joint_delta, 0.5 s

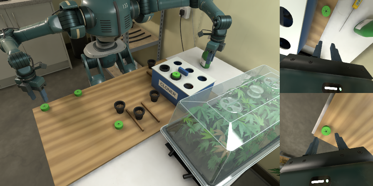R joints 119 115 -118 121 -101 95 -127, 255 -491 92, 1 0 -100, 69 73 0, 54. L joints 109 54 -112 81 -78 86 -138, 516 359 164, -2 1 -100, -28 96 2, 28. Torso joints 303. Base. Camera 1003 -400 681, -61 39 -68, 53 85 1

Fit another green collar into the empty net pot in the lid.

R491506457500473456502500 L501499500499501502500500 T499 B500500500
